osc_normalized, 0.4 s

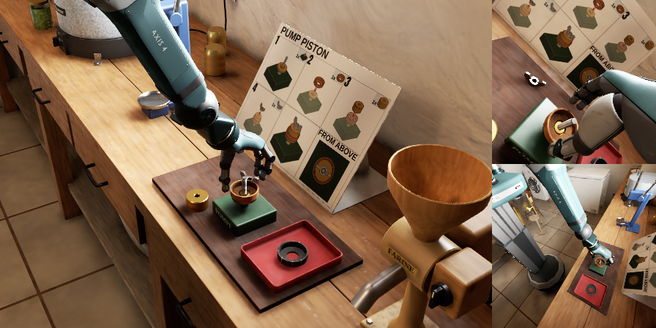R 702 4 110, 0 0 -100, 100 -2 0, 67, tips 16 3 125, 21 85 126, 4 85 126. Camera 134 -747 803, 50 65 -57, 80 -60 0

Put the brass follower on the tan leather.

[-0.255, 0.370, 0.149, -0.003, -0.010, 0.160, -0.72, 0.000, 0.029, 0.006, 0.000, -0.010, 0.006, 0.000, -0.010, 0.006]
